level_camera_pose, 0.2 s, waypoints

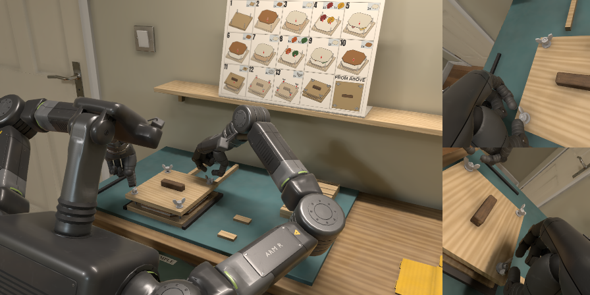R -35 490 985, -4 99 16, -85 -12 51, 6, tips 17 32 106, 18 62 108, 7 43 75, -10 40 66, -21 39 60. L -234 492 925, 11 99 -9, 24 -11 -97, 6, tips 17 -32 106, 18 -62 107, 6 -44 74, -10 -40 66, -21 -39 59. Base. Camera 578, 0 39 92, 100 1 0
R491623496496599516415488551006t500500500i500500500m500500500r500500500l500500500 L442623481511599491524489403006t500500500i500500500m500500500r500500500l500500500 B500500500

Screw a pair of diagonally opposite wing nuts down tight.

R491625496496599517400495505006i499500500r500500499 L442625481511599491566486426006t499501500m500500499l500500499
